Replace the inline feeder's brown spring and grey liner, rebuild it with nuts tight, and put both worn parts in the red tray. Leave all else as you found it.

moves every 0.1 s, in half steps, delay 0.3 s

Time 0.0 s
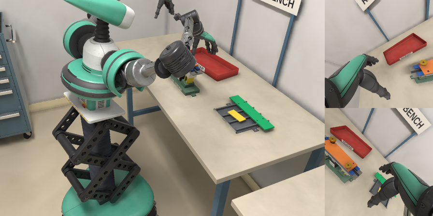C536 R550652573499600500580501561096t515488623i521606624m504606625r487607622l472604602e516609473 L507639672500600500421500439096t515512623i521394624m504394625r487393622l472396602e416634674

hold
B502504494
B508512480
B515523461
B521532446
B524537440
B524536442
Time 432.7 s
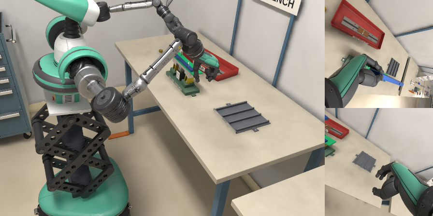C536 R544643501497600507593501538032t515523624i524570625m506570625r490540566l478539560e463642452 L532652644539518410447425462000t515459623i523448625m506443625r490457556l478458551e416640680

R500494511e527526516 Le502500499
R500492511497498499500e522518513 Le502500499
R499490509497500497500e515508507
R500492504497500497500
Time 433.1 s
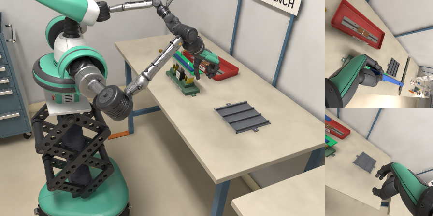C536 R544641503498600504592500540032t515523624i524570625m506570625r490540566l478539560e465641453 L532652644539518410447424462000t515459623i523448625m506443625r490457556l478458551e416640680

R500494504
R500490504497498499500
R497494503
R499496503
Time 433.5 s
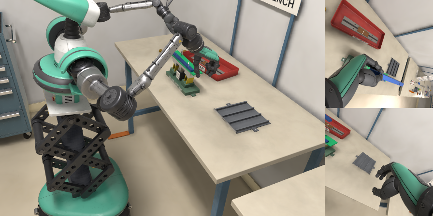C536 R544640505499600502592500540032t515523624i524570625m506570625r490540566l478539560e468643455 L532653644539518410447424462000t515459623i523448625m506443625r490457556l478458551e416641680

R499496503e498494501
Re497494499
R500498500499500498500
R499500498
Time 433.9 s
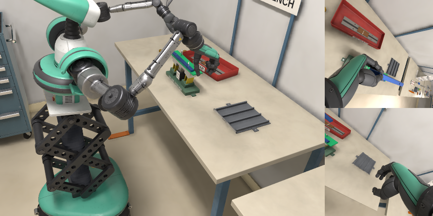C536 R544639506500600501591500541032t515523624i524570625m506570625r490540566l478539560e469642456 L532652644540518410447425462000t515459623i523448625m506443625r490457556l478458551e416640680

hold
hold
hold
hold
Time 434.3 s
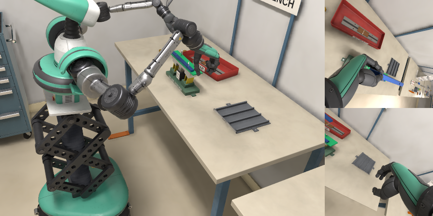C536 R544639506500600500591500541032t515523624i524570625m506570625r490540566l478539560e469641456 L532652644539518410447425462000t515459623i523448625m506443625r490457556l478458551e416640680

R498498501
R498498505
hold
R499498503
hold
R499498498
hold
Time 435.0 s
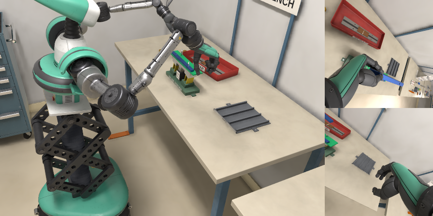C536 R544638506500600500591500541032t515523624i524570625m506570625r490540566l478539560e469641456 L532652644539518410447425462000t515459623i523448625m506443625r490457556l478458551e416640680

hold
R499500498500502500500
hold
R499500496498502501500
R500500496
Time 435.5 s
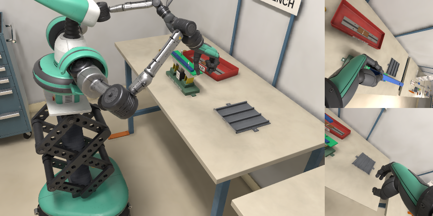C536 R544638506500600500591500541032t515523624i524570625m506570625r490540566l478539560e469641456 L532652644539518410447425462000t515459623i523448625m506443625r490457556l478458551e416640680

R502500493497502499500
R501500491499504498500e490494497
R498500490499504498500e490496495
R498502490500504500500e488496496
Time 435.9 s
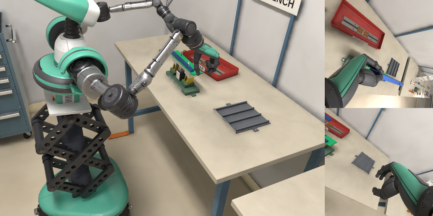C536 R545638505500600500592500539032t515523624i524570625m506570625r490540566l478539560e469641456 L532652644539518410447425462000t515459623i523448625m506443625r490457556l478458551e416640680

R500506489498506501500e490500495
R502502489499506498500e490498495
R501506487499506498500e492500495
R500508483500506500500e490502495
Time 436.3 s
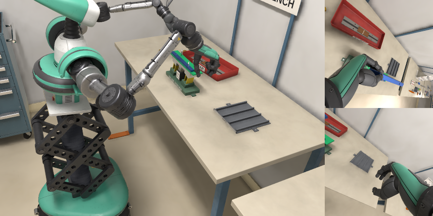C536 R545639503500600499593500537032t515523624i524570625m506570625r490540566l478539560e467641455 L532652644539518410447425462000t515459623i523448625m506443625r490457556l478458551e416640680

R500510483500506500500e490502495
R501510485500506500500e490504495
R503512486501506502500e490504495
R503514484503506501500e490506495
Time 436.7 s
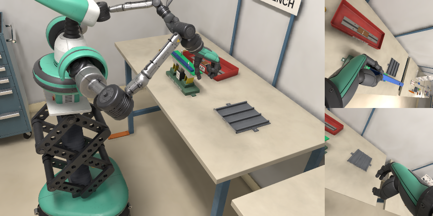C536 R545641500501600498595500532032t515523624i524570625m506570625r490540566l478539560e466640454 L532652644540518410447425462000t515459623i523448625m506443625r490457556l478458551e416640680

R503516484503506501500e490510495
R502520489503506501500e490512495
R504522492503506501500
R502522495504506500500
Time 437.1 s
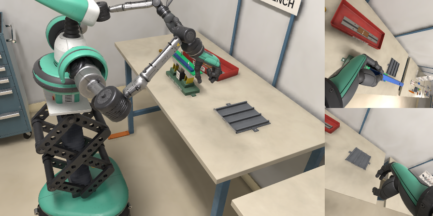C536 R546643497500600500596500528032t515523624i524570625m506570625r490540566l478539560e464641452 L532652644539518410447425462000t515459623i523448625m506443625r490457556l478458551e415640680

R504524499505504502500
R503526503505502502500
R505526507505500502500e499512498
R504526511505500502500e500510500
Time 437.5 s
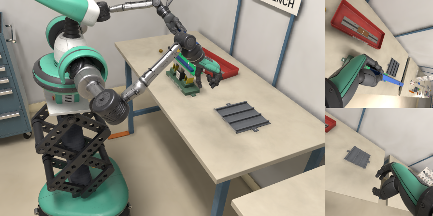C536 R546648496499600502597500524032t515523624i524570625m506570625r490540566l478539560e462644451 L532652644539518410447425462000t515459623i523448625m506443625r490457556l478458551e416640680

R506526517505500502500e500506500
R506522521504498500500e500500500
R505524526504498500500e503500501
R505522530504496500500e505498502
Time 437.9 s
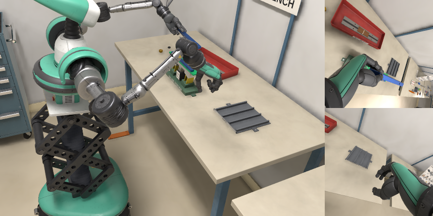C536 R547654498497600506597501524032t515523624i524570625m506570625r490540566l478539560e462646451 L532652644539518410447425462000t515459623i523448625m506443625r490457556l478458551e416640680

R504520535503496503500e508494504
R505516537503496501500e511490507
R506514538502494499500e511490507
R504514539500494500500e511488507
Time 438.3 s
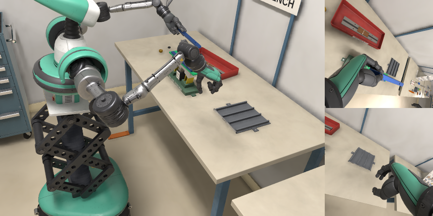C536 R549659504496600509597501526032t515523624i524570625m506570625r490540566l478539560e462646451 L532652644540518410447425462000t515459623i523448625m506443625r490457556l478458551e416640680

R501512538500494500500e536554523 Le502498499
R501508538500494500500
R501510542499492498500e539558524 Le502500499
R501508542499492498500e537552525 Le502500499
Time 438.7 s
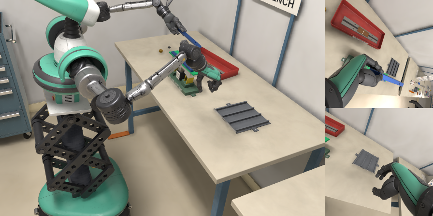C536 R549662511495599509596502530032t515523624i524570625m506570625r490540566l478539560e464643453 L532652644539518410447425462000t515459623i523448625m506443625r490457556l478458551e416640680

R500502536499494496500e534546522 Le502500499
R499502532497496497500e531544521 Le502500499
R498500529497496497500e529542521 Le502500499
R499500526497494499500e527538520 Le502500499
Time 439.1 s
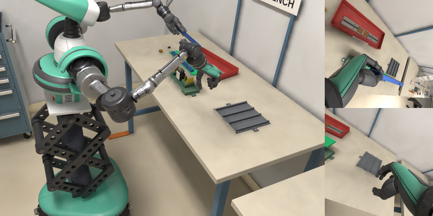C536 R550663519495600508594502534032t515523624i524570625m506570625r490540566l478539560e468644455 L533652644539518410447424462000t515459623i523448625m506443625r490457556l478458551e416640680

R498500524497496499500e525536516 Le502500499
R499500520497496497500e523532515 Le502500499
R498498518497496497500e520530514 Le502500499
R499496515497498497500e517526513 Le502500499
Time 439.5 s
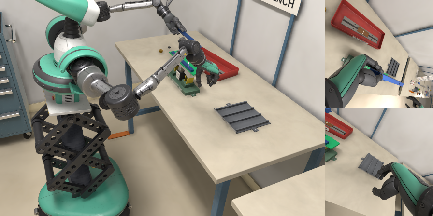C536 R550664525497600505593501538032t515523624i524570625m506570625r490540566l478539560e471643457 L532652644539518410447425462000t515459623i523448625m506443625r490457556l478458551e416640680

R498498511497498497500e517524511 Le502500499
R499498509497498497500e514522510 Le502500499
R498498507e512520509 Le502500499
R498498507497500499500e512518509 Le502500499
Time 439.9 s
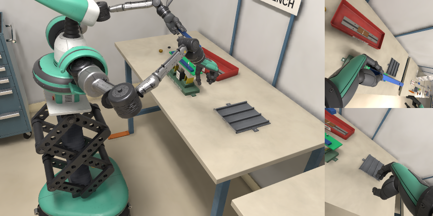C536 R550663529498600503592500539032t515523624i524570625m506570625r490540566l478539560e473642459 L532652644539518410447425462000t515459623i523448625m506443625r490457556l478458551e416639680

R500498504e509518507 Le502500499
Re508516505 Le502500499
Re506518504 Le502500499
R498498501e505518502 Le502500499
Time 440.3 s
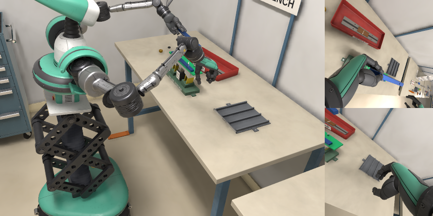C536 R550663530500600500592500540032t515523624i524570625m506570625r490540566l478539560e474642460 L532652644539518410447425462000t515459623i523448625m506443625r490457556l478458551e416639680

Re505518502 Le502500499
Re505518502 Le502500499
Re505518502 Le502500499
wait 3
R499500496499500498500
R501498491
R502496482497502499500
R505492473497504497500
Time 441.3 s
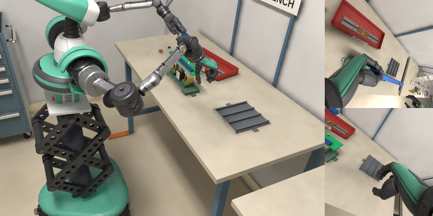C536 R550663531500600500592500540032t515523624i524570625m506570625r490540566l478539560e474642460 L532652644539518410447425462000t515459623i523448625m506443625r490457556l478458551e416639680

R506490464495508498500e488492490 Le498500501
R506490457495510498500e483494487
R505490449494510496500e481498488
R506492440494510496500e477502485
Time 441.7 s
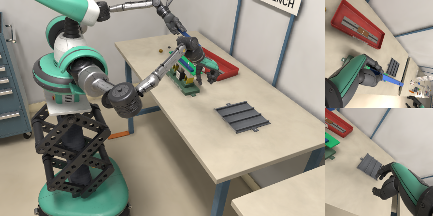C536 R551662526501600499592499538032t515523624i524570625m506570625r490540566l478539560e473642459 L532652644539518410447425462000t515459623i523448625m506443625r490457556l478458551e415639680

R506492434497512497500e475504484
R502494431497514497500e475506484
R500498430497514497500e475512484
R500500430497514499500
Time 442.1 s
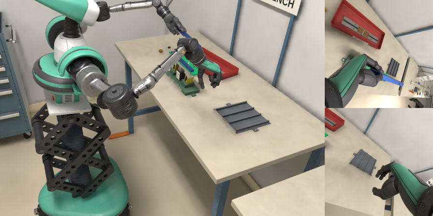C536 R552661515503600495595498531032t515523624i524570625m506570625r490540566l478539560e469641456 L532652644539518410447425462000t515459623i523448625m506443625r490457556l478458551e415639680

R498508430498514501500
R495512434501514502500e477524485
R494518443503512501500e476524486
R495524451503510503500
